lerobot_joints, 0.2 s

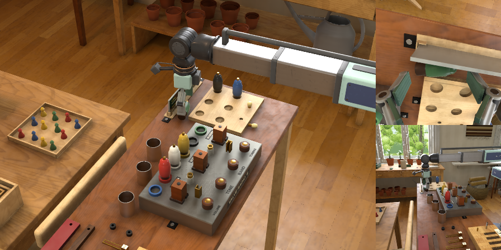R joints -1 88 156 159 0 -89 -13, 824 17 38, 0 0 -100, 24 -97 0, 91. Torso joints 637. Base. Camera 132 1300 1204, 36 -67 -65, -89 -46 -1
{"j1.pos": -1.2, "j2.pos": 88.4, "j3.pos": 156.4, "j4.pos": 158.8, "j5.pos": 0.2, "j6.pos": -88.6, "j7.pos": -12.7, "grip.pos": 95, "t1.pos": 637.2, "forward.pos": 0.0, "left.pos": 0.0, "turn_left.pos": 0.0}

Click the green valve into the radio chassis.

{"j1.pos": -1.2, "j2.pos": 86.7, "j3.pos": 156.9, "j4.pos": 159.3, "j5.pos": 0.3, "j6.pos": -86.9, "j7.pos": -12.6, "grip.pos": 95, "t1.pos": 637.3, "forward.pos": 0.0, "left.pos": 0.0, "turn_left.pos": 0.0}
